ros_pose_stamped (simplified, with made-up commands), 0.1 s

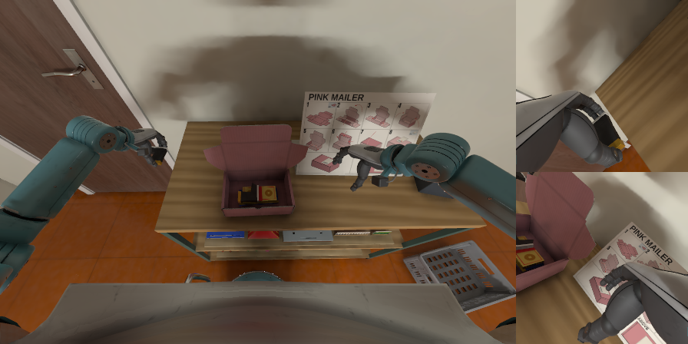R 431 -261 913, -2 9 -100, 97 26 0, 82, tips 15 -2 124, 21 95 126, 4 96 125. L 533 346 878, 1 0 -100, -100 6 -1, 65, tips 15 -7 124, 21 -87 125, 4 -88 125. Base. Head 0 56. Camera 137 0 1357, 56 0 -83, 0 -100 0
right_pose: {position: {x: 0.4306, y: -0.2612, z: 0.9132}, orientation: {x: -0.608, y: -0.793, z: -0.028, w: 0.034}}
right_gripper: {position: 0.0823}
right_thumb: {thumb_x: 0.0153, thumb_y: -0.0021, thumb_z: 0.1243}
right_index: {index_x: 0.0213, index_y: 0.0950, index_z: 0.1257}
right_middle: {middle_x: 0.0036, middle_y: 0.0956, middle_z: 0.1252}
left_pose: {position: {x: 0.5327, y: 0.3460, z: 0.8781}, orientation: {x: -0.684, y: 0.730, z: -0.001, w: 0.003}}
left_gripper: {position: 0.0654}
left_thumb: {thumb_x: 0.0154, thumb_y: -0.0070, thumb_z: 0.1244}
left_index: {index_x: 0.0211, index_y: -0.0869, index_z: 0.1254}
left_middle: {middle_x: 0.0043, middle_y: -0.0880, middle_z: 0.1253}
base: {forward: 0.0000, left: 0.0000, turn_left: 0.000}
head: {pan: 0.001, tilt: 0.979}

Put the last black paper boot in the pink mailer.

right_pose: {position: {x: 0.4305, y: -0.2612, z: 0.9133}, orientation: {x: -0.608, y: -0.793, z: -0.028, w: 0.034}}
right_gripper: {position: 0.0825}
right_thumb: {thumb_x: 0.0150, thumb_y: -0.0024, thumb_z: 0.1243}
right_middle: {middle_x: 0.0042, middle_y: 0.0962, middle_z: 0.1251}
left_pose: {position: {x: 0.4956, y: 0.3049, z: 0.8751}, orientation: {x: -0.687, y: 0.727, z: 0.003, w: 0.000}}
left_gripper: {position: 0.0507}
left_thumb: {thumb_x: 0.0162, thumb_y: -0.0233, thumb_z: 0.1234}
left_index: {index_x: 0.0209, index_y: -0.0760, index_z: 0.1252}
left_middle: {middle_x: 0.0043, middle_y: -0.0825, middle_z: 0.1251}
base: {forward: 0.0000, left: 0.0002, turn_left: 0.000}
head: {pan: 0.002, tilt: 0.977}
